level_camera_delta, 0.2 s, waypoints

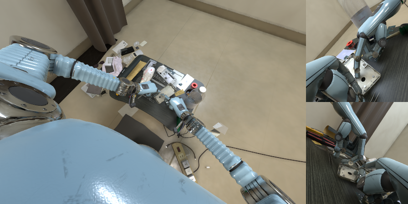R 103 654 238, -18 97 15, -36 -21 91, 0, tips 34 119 86, 32 167 127, 6 63 69, -9 58 62, -21 58 56. L -1 627 288, -6 100 -3, -92 -7 -38, 0, tips 17 -74 126, 17 -102 127, 6 -68 81, -9 -63 72, -21 -61 63. Camera 925, 0 93 36, 100 0 0

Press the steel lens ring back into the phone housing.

R505515496493502496500t500500501i496484509m500500500r500500501l501500500 L500498500500500500501t499500500i500502500m500500501r499500500l501500500
